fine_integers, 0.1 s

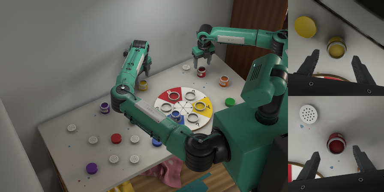R 717 -124 81, 1 0 -100, 0 -100 0, 68. L 753 208 77, 0 -1 -100, 51 -86 1, 68. Base. Camera -598 686 1465, 65 -23 -73, -38 -92 -4
71680,-12355,8111,-31391,-6,-100,6825,75337,20788,7712,30209,8194,-78,6786,0,0,0

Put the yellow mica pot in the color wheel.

71687,-12354,8109,-31397,-5,-95,6825,75443,20808,6309,30210,8210,-44,6786,2,11,3
